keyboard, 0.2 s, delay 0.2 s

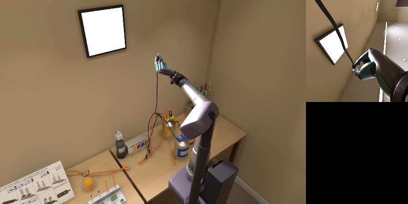R 34 566 1275, -33 -77 55, -87 1 -50, 2, tips 15 35 125, 16 59 126, 7 45 63, -10 44 55, -22 42 50. Base. Camera 2266, 0 58 81, 100 0 0

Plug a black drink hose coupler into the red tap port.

> d1 r2 x2
